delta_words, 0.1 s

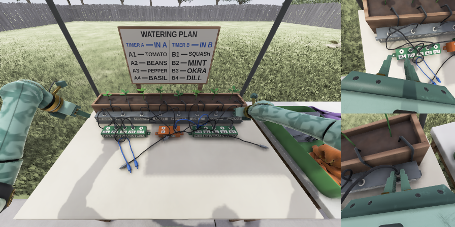R 412 484 525, 1 71 71, 100 -2 0, 13. L -419 378 399, 16 87 46, 94 1 -34, 34. Base. Head 0 43. Camera 573, 0 68 73, 100 0 0

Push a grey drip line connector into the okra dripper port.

R down 1 tipaway 0 open 21 L right 7 down 2 near 6 tipnear 2 ccw 2 tipleft 1 B500500500
